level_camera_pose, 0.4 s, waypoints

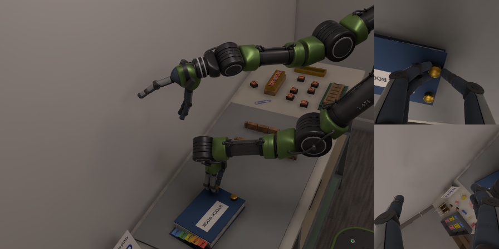R -147 762 1044, -68 73 -9, 70 69 18, 126, tips 0 -75 145, 12 74 147, -12 74 146. L -13 1177 1088, -4 100 -5, 51 6 86, 14, tips 0 15 144, 12 -17 146, -12 -15 146. Base. Camera 1243, -6 63 78, 100 10 0
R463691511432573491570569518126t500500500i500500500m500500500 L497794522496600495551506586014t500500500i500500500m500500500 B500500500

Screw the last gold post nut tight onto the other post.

R463691511432573491571569518126 L498795521493600499598507516000t500483493i500520492m500517493
